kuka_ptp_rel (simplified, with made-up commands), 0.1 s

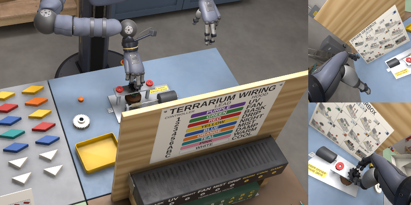R joints 92 34 -90 103 56 -80 76, 592 -104 141, 0 0 -100, 100 -8 0, 30, tips 15 24 124, 24 69 125, 6 70 125, -10 41 66, -21 39 60. L joints 101 37 -68 94 70 -96 52, 590 163 333, 0 0 -100, -100 0 0, 96, tips 15 12 123, 23 -106 124, 6 -106 125, -10 -41 67, -21 -39 60. Torso joints 624. Camera 1674 -745 1571, -52 36 -78, 43 89 13

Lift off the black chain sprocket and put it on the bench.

R: PTP_REL {A1 -0.49, A2 -0.02, A3 -0.20, A4 0.00, A5 -0.55, A6 0.30, A7 0.24}
R: GRIP(30.7)
